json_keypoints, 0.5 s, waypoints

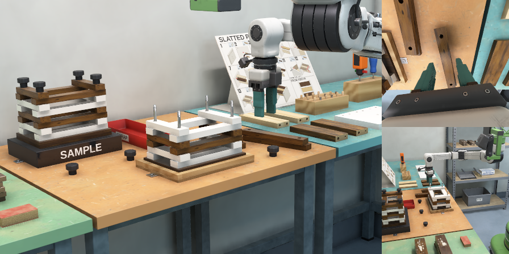R 828 -245 896, 0 0 -100, 30 -95 0, 48. Base. Camera -577 856 1280, 83 -50 -23, -52 -85 -3
{"arm": {"points": [827.9, -244.5, 1015.5, 818.0, -212.2, 895.4, 838.2, -277.1, 895.6]}, "base": [0.0, 0.0, 0.000]}

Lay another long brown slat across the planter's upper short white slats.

{"arm": {"points": [828.0, -244.9, 953.4, 818.0, -212.6, 833.4, 838.3, -277.4, 833.5]}}
